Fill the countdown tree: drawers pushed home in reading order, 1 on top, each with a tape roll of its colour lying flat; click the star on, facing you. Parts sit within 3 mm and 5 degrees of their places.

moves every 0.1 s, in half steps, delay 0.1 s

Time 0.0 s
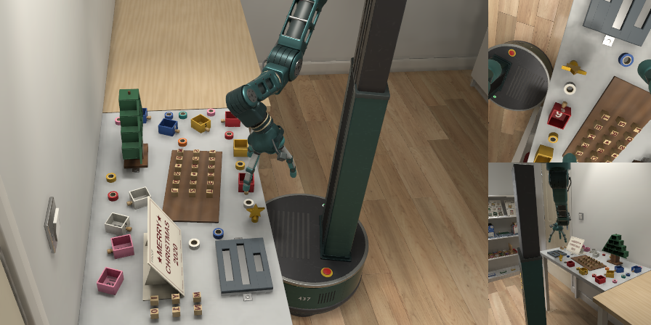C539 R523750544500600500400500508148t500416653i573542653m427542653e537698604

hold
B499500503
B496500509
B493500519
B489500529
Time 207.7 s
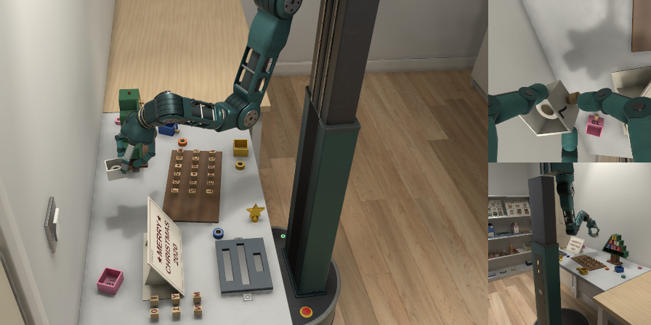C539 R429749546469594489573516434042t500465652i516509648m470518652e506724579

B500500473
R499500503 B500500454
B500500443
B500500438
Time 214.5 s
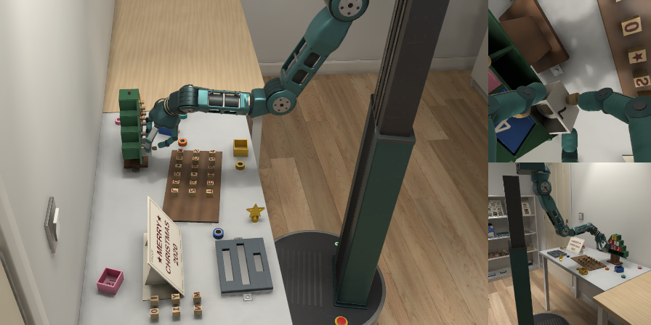C539 R438772598465594496558518421047t500463652i517510648m467519653e534720594

Rt500492500i516509503m493504500
Rt500495500i516509503m496502500
Rt500499500i512507502m499500500
R503500500
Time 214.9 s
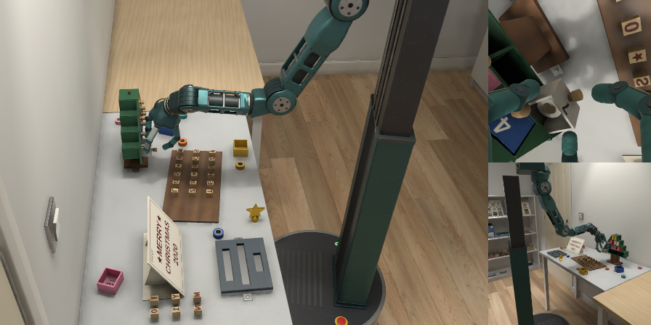C539 R438772598465594496558518421065t500457652i530517651m462522653e534720594

R513504501500502500500i503502501
R525508504499504498500
R538520514497508500500
R543530525494514499500
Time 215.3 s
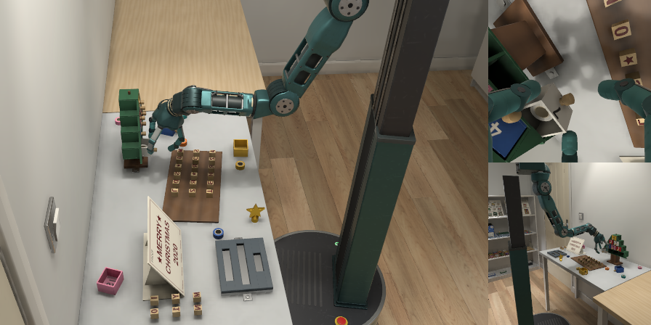C539 R442773598466594496557517419069t500457652i537521652m462522653e537721594

R538528532493516498500
R525520534493516498500
R508514529496514498500
R493506520499510498500
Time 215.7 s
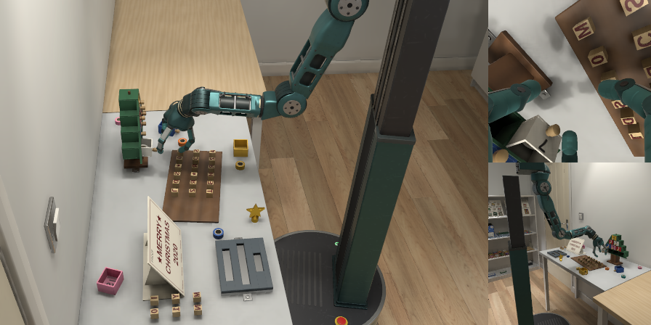C539 R449778605466594495547513413069t500457652i537521652m462522653e543724596

R480494510499504498500
R473490500
R469490495
R469496495
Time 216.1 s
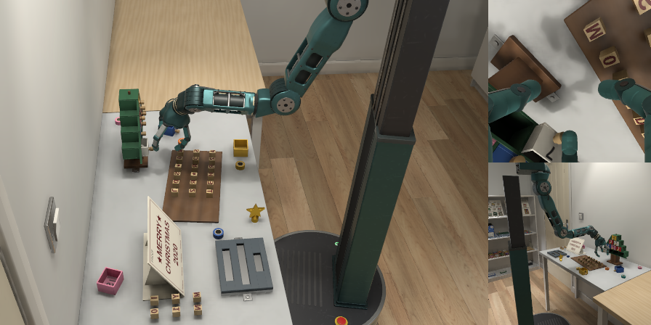C539 R445778607467594496544511411069t500457652i537521652m462522653e538722597

R476500498
R483500497
R492500499
R493498498
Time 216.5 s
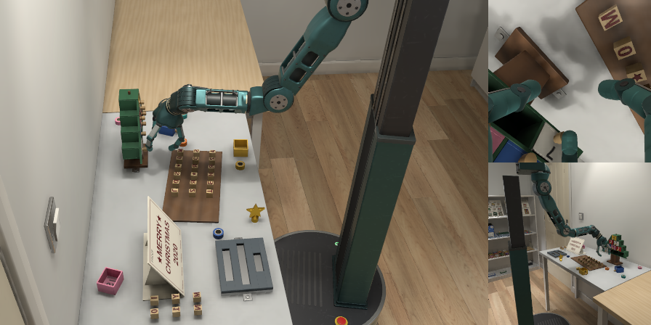C539 R440777606467594496545511411069t500457652i537521652m463522653e533719596

hold
hold
hold
R512500503
R531500505t500503500i498499500m502499500
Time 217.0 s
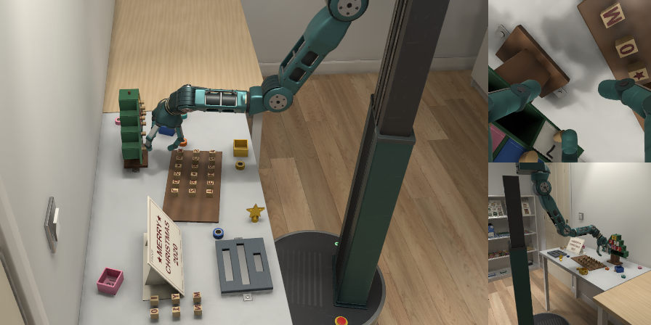C539 R440777606467594496545512411068t500457652i537521652m464521652e532719596

R555502504502496493500t500505500i496498500m504498500
R574502503505492484500t500505500i496498500m504497500
R592504500509486471500t500505500i496498500m504497500
R605506498511478460500t500505500i496498500m504497500
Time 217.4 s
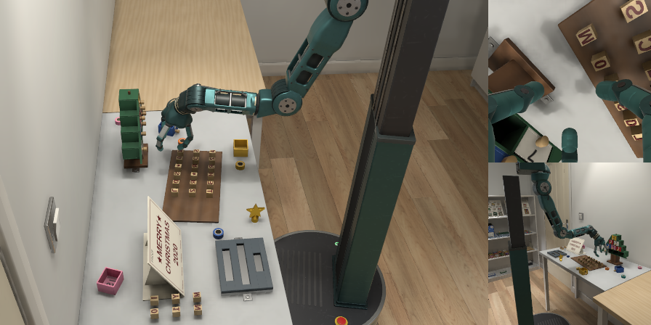C539 R450777607472596497548511413061t500462652i534520652m467519653e541723596

R612506497513474453500t500501500i498499500m502499500
R615508495513472451500t500505498i493496498m507496498
R617510494511468450500t500501500i499499500m501499500
R616510497509468451500t500505499i495497499m505497499
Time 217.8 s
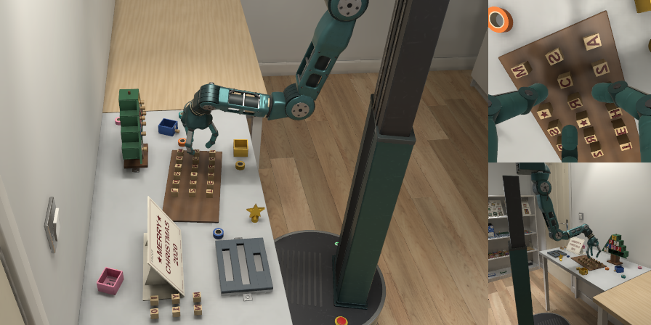C539 R475779606503600504564501423051t500466652i530517652m471517652e550726596

R608512498508470460500t500499501i501501501m498501501
R595516498506472468500
R574520500504478482500
R551522502502484493500
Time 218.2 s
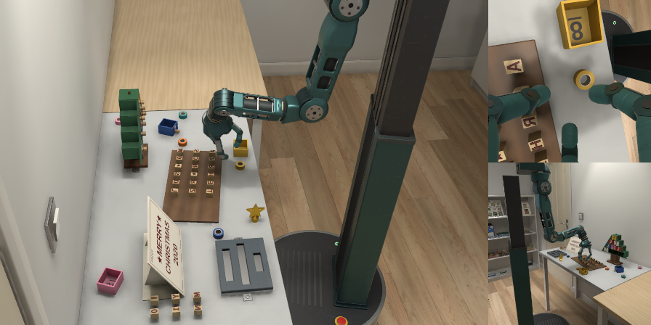C539 R499781606530594514578484439048t500468652i528516652m472516652e560728596

R531526505
R515526504
R505518504
hold
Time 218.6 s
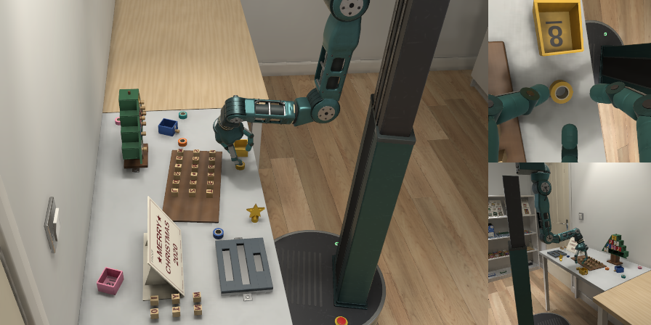C539 R507786607532593517582482445050t500467652i529517652m471517653e568728597

hold
hold
R507514502
R512530506
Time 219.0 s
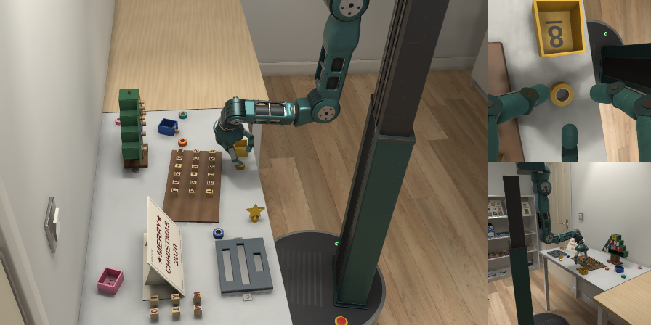C539 R507787607532593517581482445050t500467652i529517652m471517653e568728597

R513536508
R512534506t500503500i498499500m502499500
R508528504t500502499m502499499
R507520502t500505499i493496498m507496498
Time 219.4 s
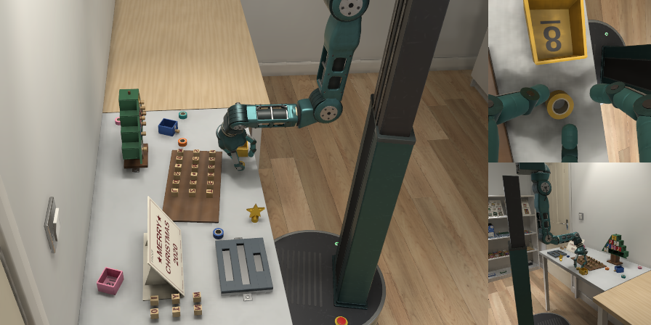C539 R509794608532593517581482445049t500468652i528516652m471516653e570729598

R504510502t500503500i497498500m503498500
Rt500502500i497498499m503499500
Rt500500501i501500501m499500501
Rt500502500i497498500m502499500
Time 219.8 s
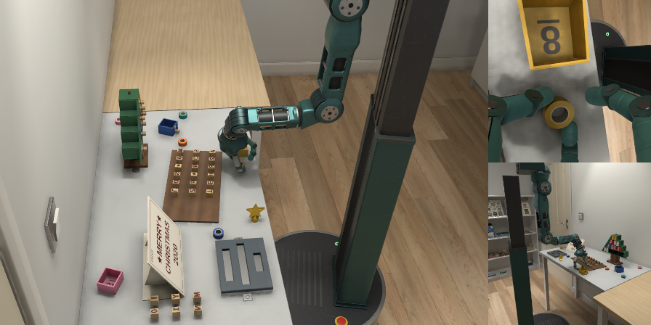C539 R510797609532593517581482445039t500472652i524514652m476514652e571729598

Rt500501501i500500501m501500501
Rt500504500i496498500m504498500
Rt500505500i496498500m504498500
Rt500502500m502499500
Rt500503499i497499499m504498498
Rt500506497i494497497m509495496
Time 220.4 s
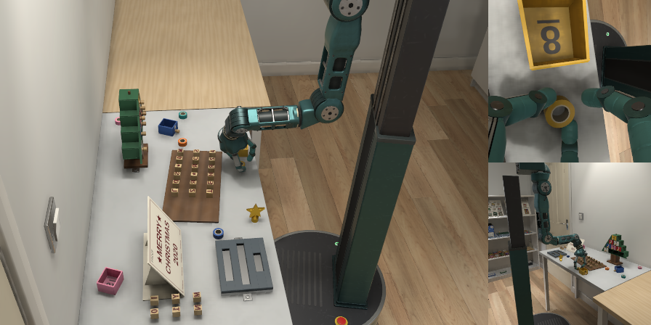C539 R510797609532593517581482445033t500475653i520511652m477513653e571729598

hold
Rt500507498i495497498m509495497
Rt500507498
hold
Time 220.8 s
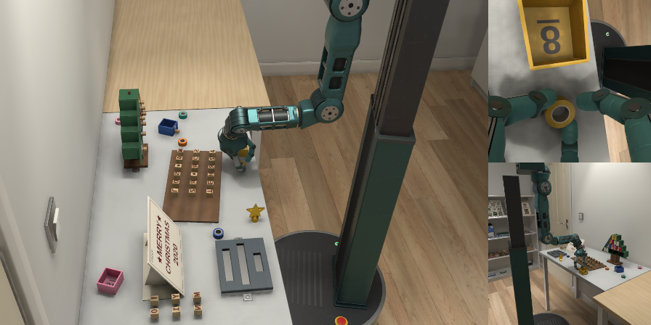C539 R510797609532593517581482445027t500476652i514508649m479512652e571729598

hold
R498484497
R492466496
R482452499500510493500
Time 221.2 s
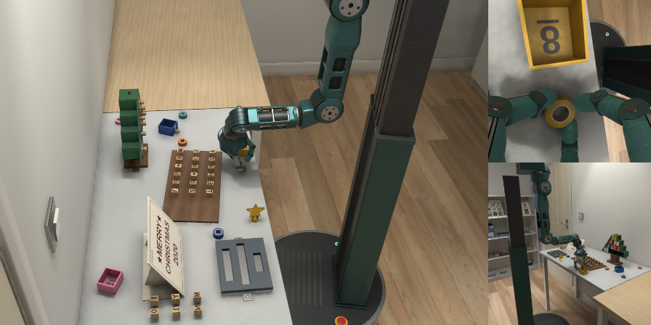C539 R510796609532593517581482445026t500476652i513507649m479512652e571729598

R470444507501526487500
R468434534502548496500
R475430560502564506500
R488438575501566509500
